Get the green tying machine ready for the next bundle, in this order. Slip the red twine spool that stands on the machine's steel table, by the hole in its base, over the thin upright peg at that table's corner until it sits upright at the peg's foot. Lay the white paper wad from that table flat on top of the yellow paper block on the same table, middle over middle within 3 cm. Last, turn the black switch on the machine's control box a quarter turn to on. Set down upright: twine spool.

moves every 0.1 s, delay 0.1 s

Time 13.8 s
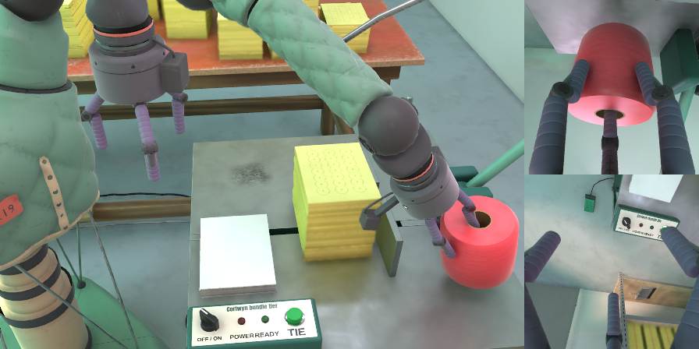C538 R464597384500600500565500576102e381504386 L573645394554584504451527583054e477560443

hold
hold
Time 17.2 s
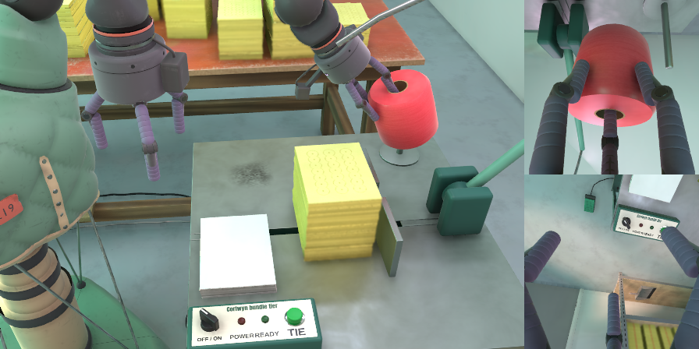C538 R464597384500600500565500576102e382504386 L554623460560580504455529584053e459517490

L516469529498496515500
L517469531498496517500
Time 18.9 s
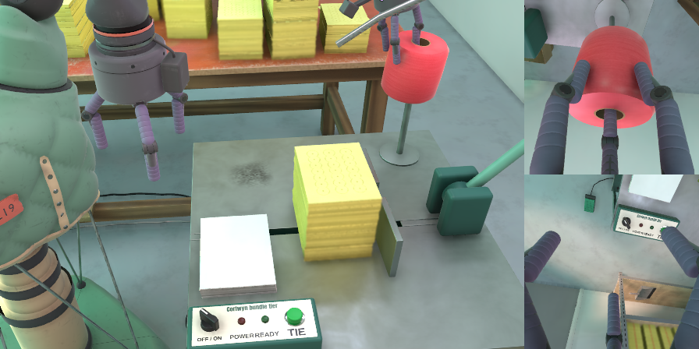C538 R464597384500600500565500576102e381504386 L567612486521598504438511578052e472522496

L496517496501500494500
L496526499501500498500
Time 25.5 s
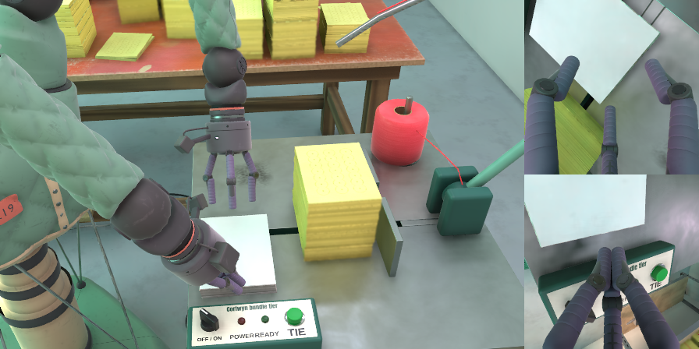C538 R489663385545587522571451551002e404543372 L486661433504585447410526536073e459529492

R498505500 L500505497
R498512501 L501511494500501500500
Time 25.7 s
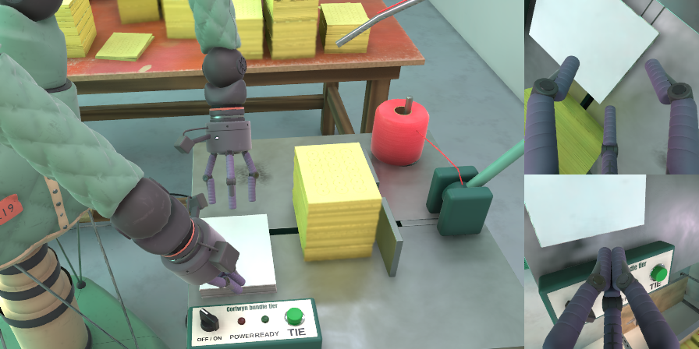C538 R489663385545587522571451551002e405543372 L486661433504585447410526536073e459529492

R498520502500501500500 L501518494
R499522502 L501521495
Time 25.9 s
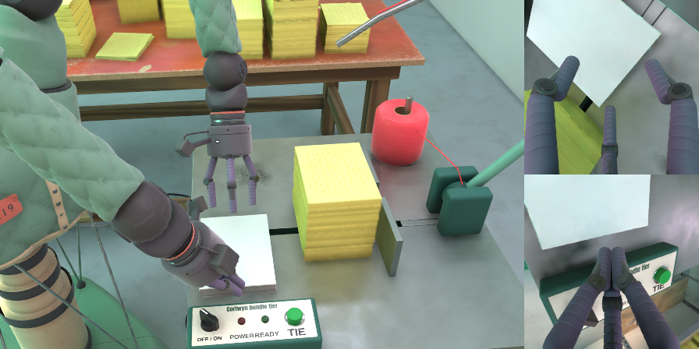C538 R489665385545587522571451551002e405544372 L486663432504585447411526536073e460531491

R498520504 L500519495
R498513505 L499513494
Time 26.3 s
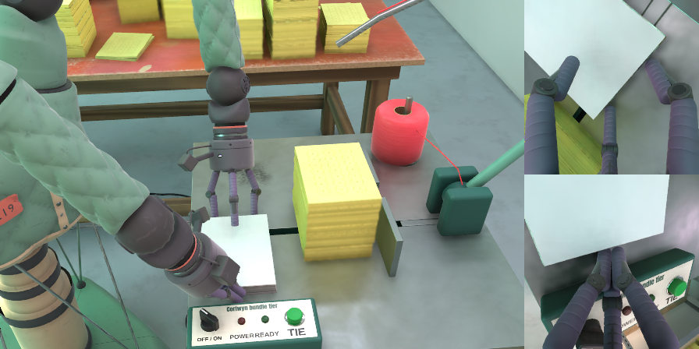C538 R489671386545587521571451550002e407550372 L487669430503585447411526536074e462537489

R498501507
hold
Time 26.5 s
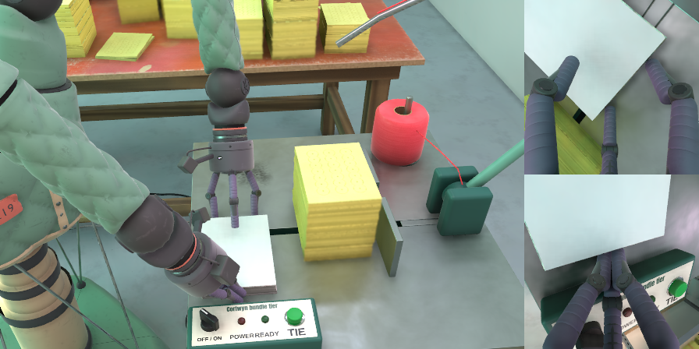C538 R489671386546587520571451550002e407550373 L487669430504585448411526536074e462537489

hold
R497501509 L498499493
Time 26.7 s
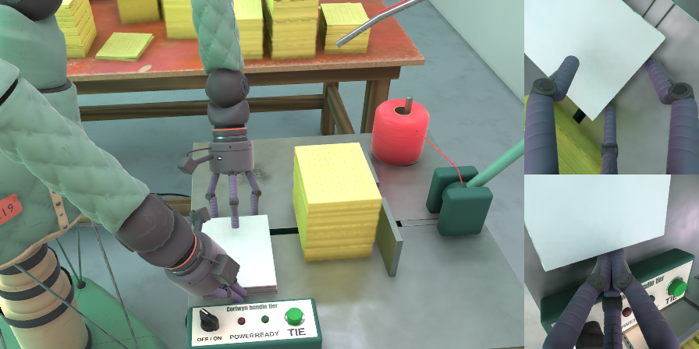C538 R489671386546587520571451550002e407550373 L487669430504586449410526536074e462537488

R497500511 L499498491
R496494511 L499492491
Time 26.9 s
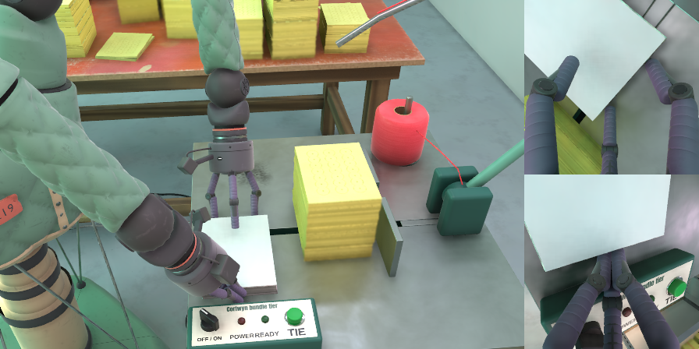C538 R489671386546587519571451550002e407550373 L487669430504586449410526536074e462537488

R496485511 L499483492
R497472512 L499469493
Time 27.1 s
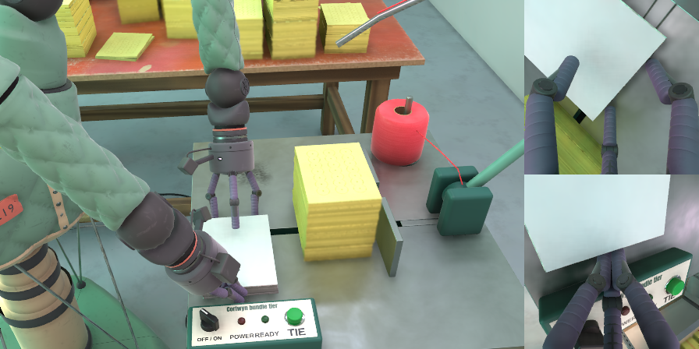C538 R490670386546587519571451550002e407548373 L487668429504586450410525536074e462535488

R498461513 L500457493
R500452513 L502447493
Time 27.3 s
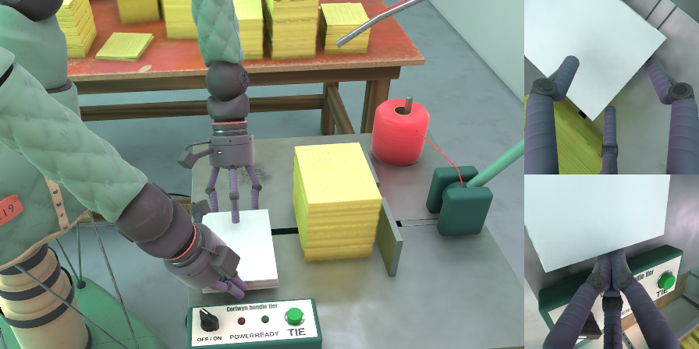C538 R490664386547587519571451550002e406543373 L487662430504586450410526536074e461530489

R500447513503498502500 L503442494
R501444514 L504439494
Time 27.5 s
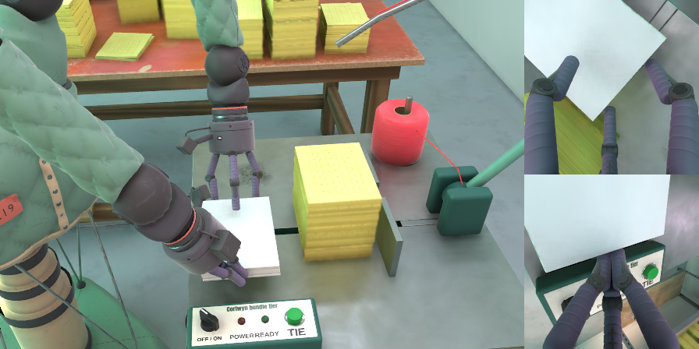C538 R490658387547587519571451550002e405540374 L488656430504586450410526536074e460527489

R503442514 L505438495
R509444517503498502500 L511440497
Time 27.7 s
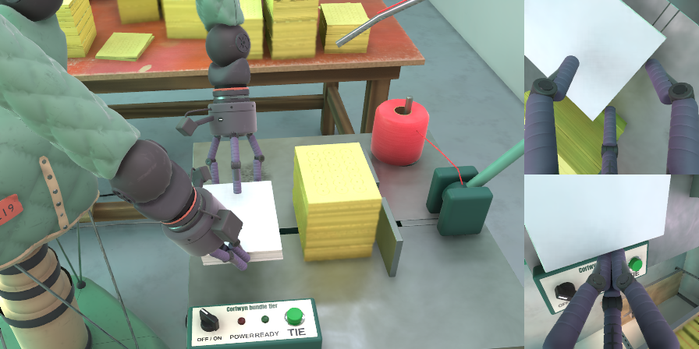C538 R491649387546587519571451551002e403534375 L489647430504586450410526536074e458519491

R517447520 L519444501
R528457525 L531454505
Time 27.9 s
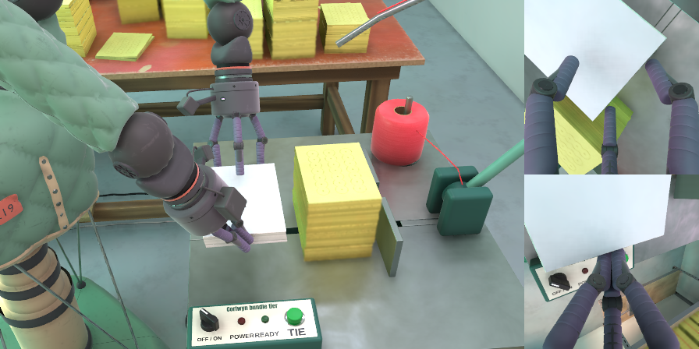C538 R494637388546587519571451551002e400527377 L492635431504586450410526536074e454509494

R539468529 L541465510497500501500
R546482533503498501500 L548479513
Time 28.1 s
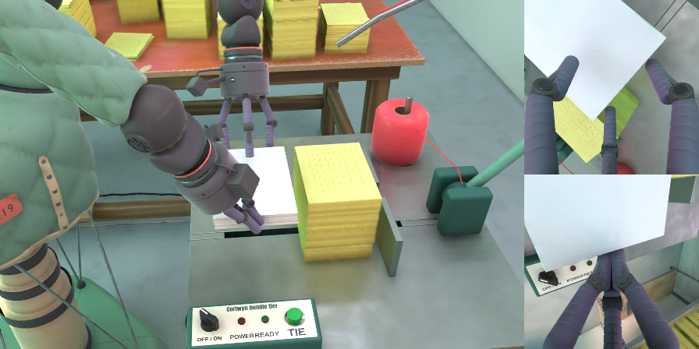C538 R498632390546587519571451551002e401525379 L496630433504586449410526536074e453507495

R550493534 L552489515
R552500535 L554497516
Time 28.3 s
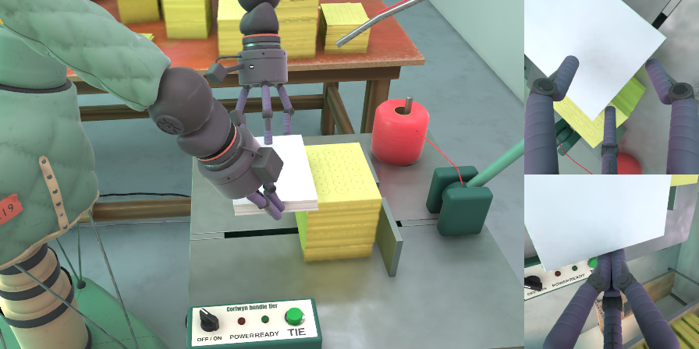C538 R507630393545587519571452551002e404527382 L504628437504586449410525536074e453507496

R553502535 L554500516
R552503535 L553501515
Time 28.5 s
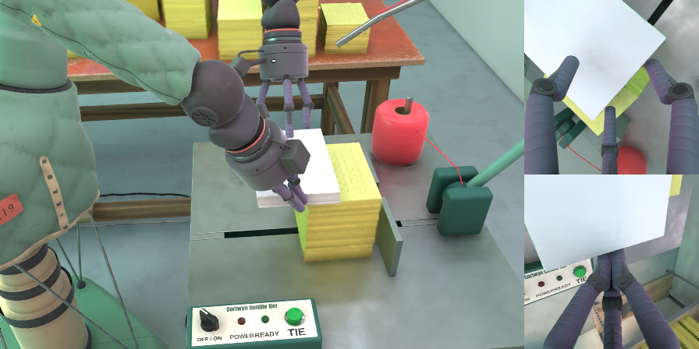C538 R518630398545587520571452551002e413534387 L515627441503586449410525536074e459510498

R549504534 L550503514
R537511529 L538509509
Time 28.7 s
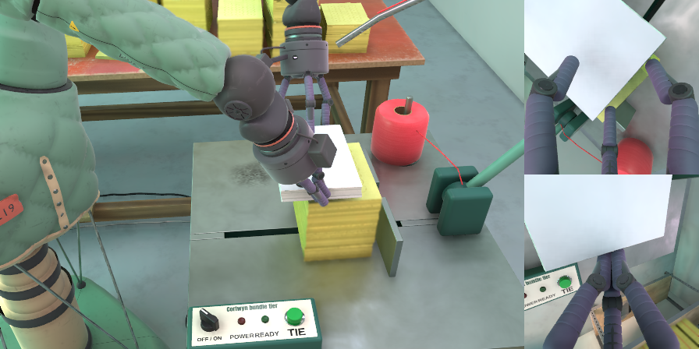C538 R526630402545587520571452551002e418541391 L524628445503586449410525536074e462514498

R524517523 L525516503
R511520518 L512519498
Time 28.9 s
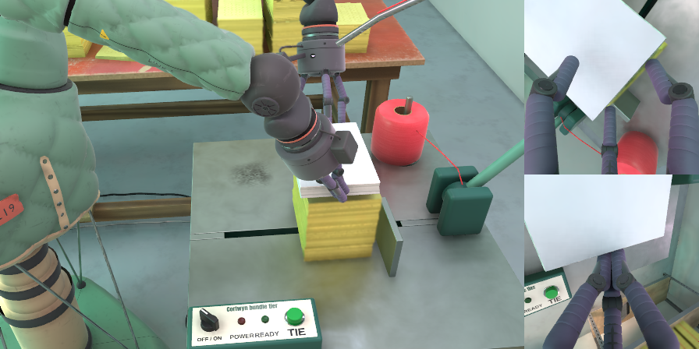C538 R532633404545587520571452551002e422547394 L529630447503586449410525536074e466517498

R503518514 L504517494
R499512512 L500511492
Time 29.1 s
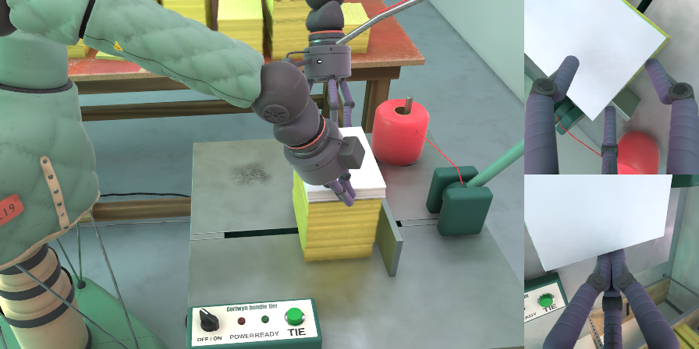C538 R533635405545587520571452551002e423549394 L531633448503586449410525536074e467519498

hold
hold
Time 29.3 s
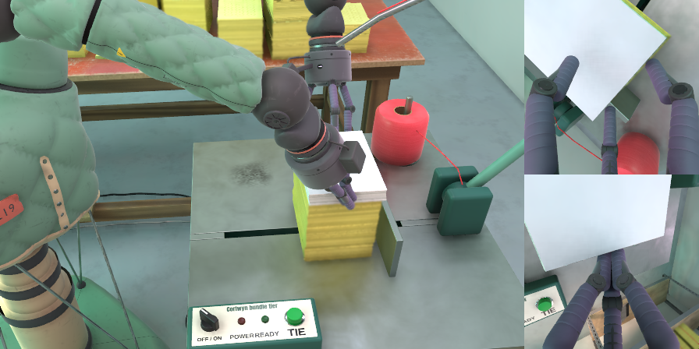C538 R533636405546587520571451551002e424550394 L531635448504586449410525536074e468520498

hold
hold
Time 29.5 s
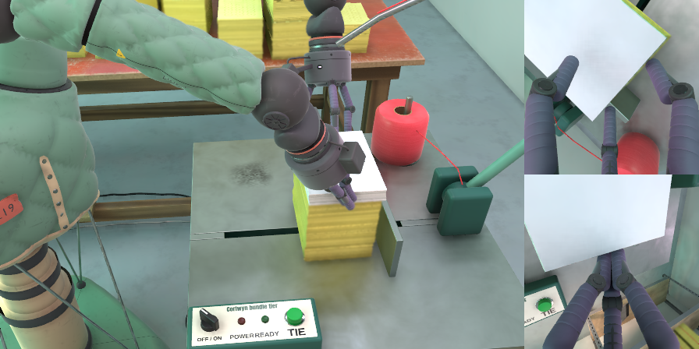C538 R533637405546587520571451551002e424551394 L531635448504586449410525536075e468521498

hold
R496502508502499501510 L497500495497500500508
R496501504502499501507 L497499498
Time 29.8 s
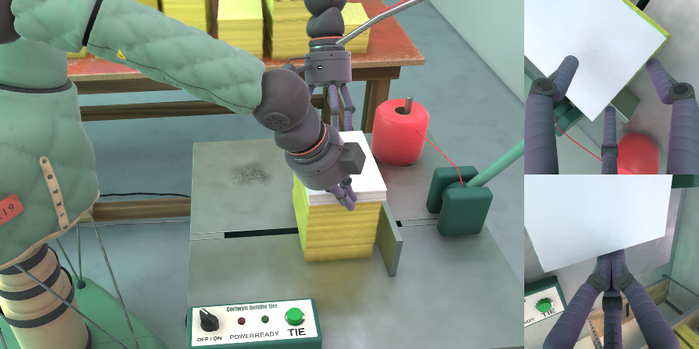C538 R534637405546587520571451551002e424551394 L531635448504586449410525536075e469521498

R497499501 L496498502
R498498496502499501500 L497497506
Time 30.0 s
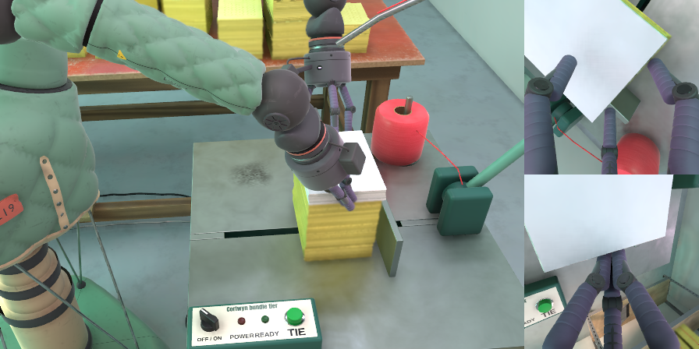C538 R533637405545587521571451551007e424551394 L531635448504585448410526536083e469521498

R499494490 L497494511
R497490483501499500506 L496490516
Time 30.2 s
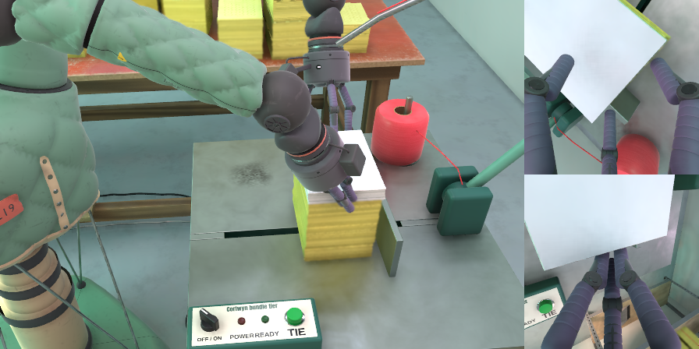C538 R533637404544587522571451551008e424552394 L531635449504585447410526536083e468521499

R486493478499498503500 L491484523
R471500475496496506514 L485479529
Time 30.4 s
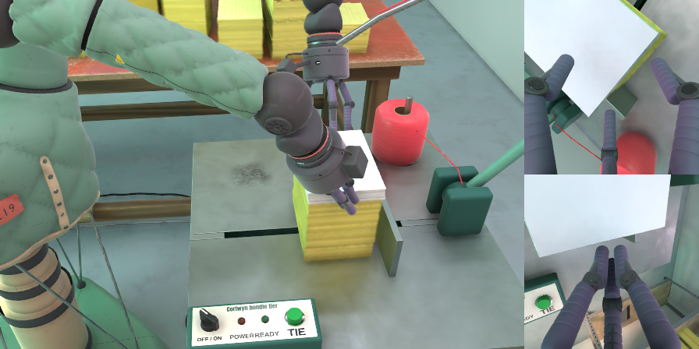C538 R533636401544587522571451552008e423551392 L530633452504585447410526535083e467519501

R457508472494495509500 L480476534
R448512469493494510518 L478475534
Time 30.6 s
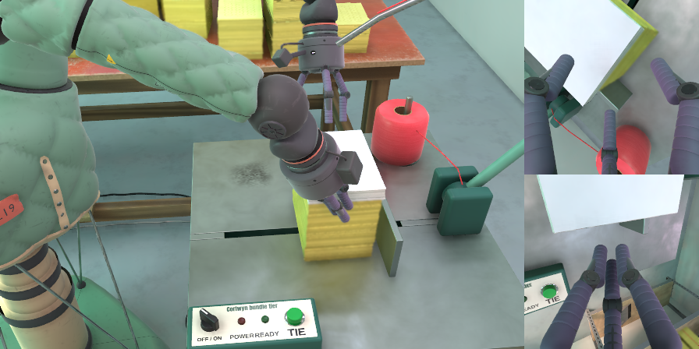C538 R527637397539590520571456555022e421548389 L527629458504585447410526535083e463516503

R443516468492493512500 L480478529
R442518467492493513508 L484483522
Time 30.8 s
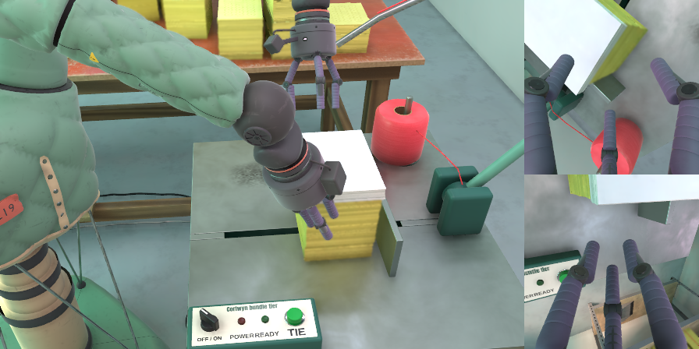C538 R518640391533593518572463559030e419545386 L524626463504585447410527535083e459513506

R442518468491493513500 L490490513
R441518467491493513500
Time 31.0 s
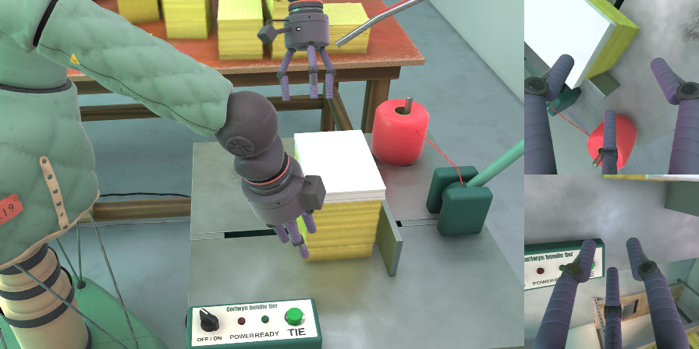C538 R509643386526595515571471563037e416542383 L522624466504585447410526535083e457511507

R440517467491493513500 L497497503
R441516467492493513500
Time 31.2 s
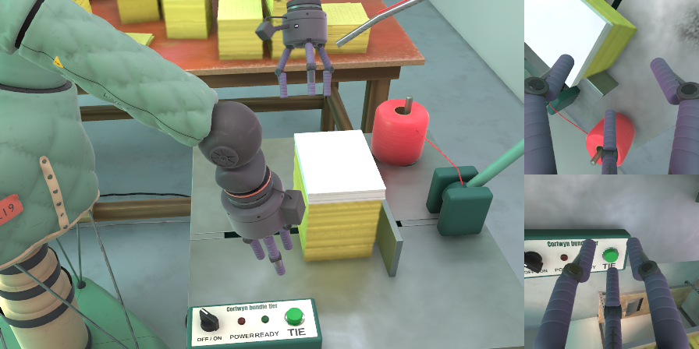C538 R500646381519598511571479567037e413540380 L522624466504585447410526535083e456511507

R443516469492493513500
R448515471492493512500
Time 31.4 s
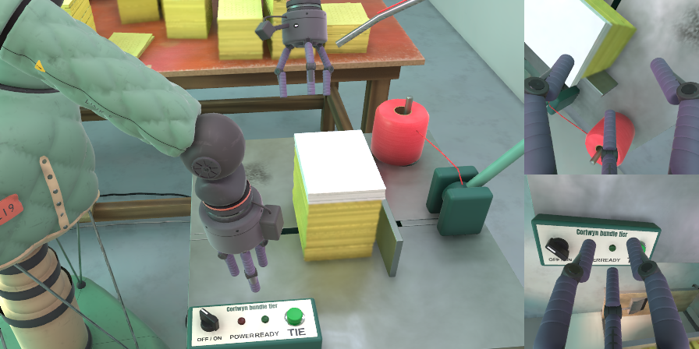C538 R491649376512599507569486571037e411539377 L521624467504585447410526535083e456511507

R458514477493494511500
R470512483494495509500
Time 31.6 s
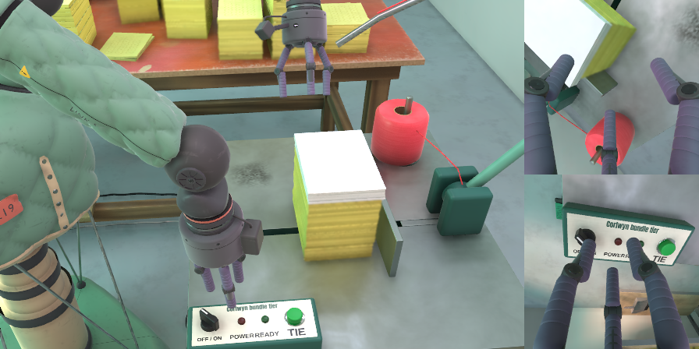C538 R483651371506600504567493574037e409538376 L521624467504585447410526535083e456511507

R482508490
hold
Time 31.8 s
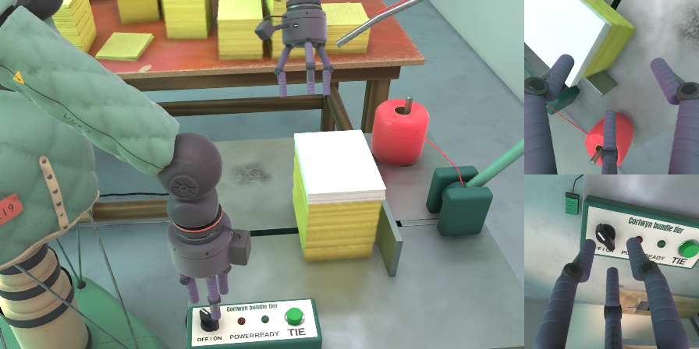C538 R480653369501600501566498576037e409539375 L521624466504585447410526535083e456511507

hold
hold
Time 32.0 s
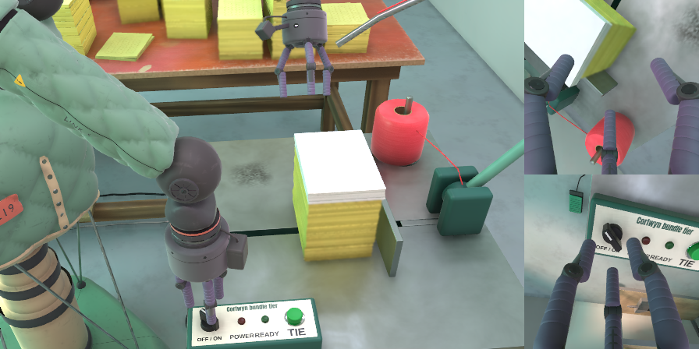C538 R479654369500600501565499576037e409539375 L522624466504585447410526535083e456511507

R498499500
hold
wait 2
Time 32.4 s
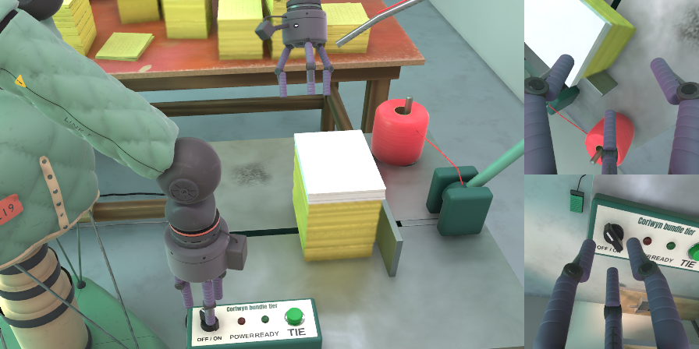C538 R479654369500600501565499576037e409539375 L522624466504585447410526535083e456511507

R498503500499500500500
R498509500
R498515500
